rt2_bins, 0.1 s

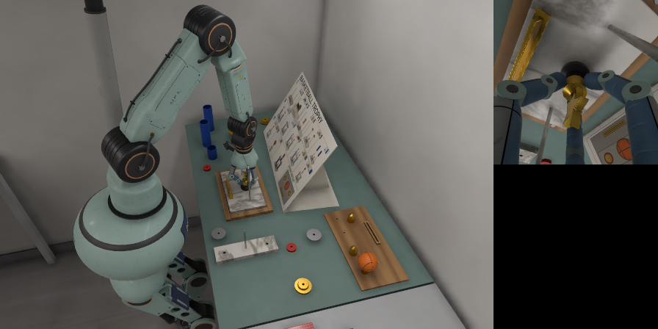R 311 155 60, 0 1 -100, 100 4 0, 23, tips 0 -20 146, 17 9 146, -17 8 146. Base. Camera 137 -813 1010, 14 73 -66, 97 -22 -4

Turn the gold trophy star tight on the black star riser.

0 128 128 128 127 127 171 207 128 128 128 128 128 128 128 128 128 128 128 128
